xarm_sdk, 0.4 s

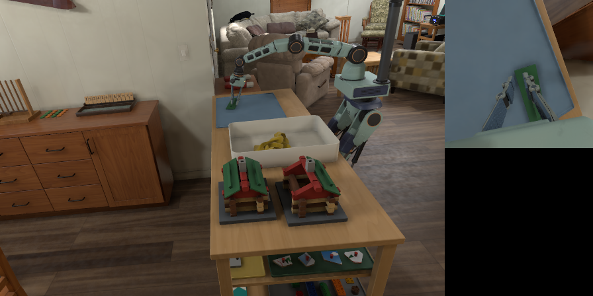R 764 -144 65, 20 -5 -98, 94 -26 20, 23. Base. Camera 839 1757 764, 2 -87 -49, -100 3 -9
arm.set_servo_cartesian([764.0, -144.3, 65.0, 168.2, 0.0, 74.8])
arm.set_gripper_position(142)
base.move(0.0, 0.0, 0.0)

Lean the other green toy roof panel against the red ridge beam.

arm.set_servo_cartesian([763.8, -143.7, 65.2, 168.2, 0.0, 74.8])
base.move(0.0, -50.2, -0.1)
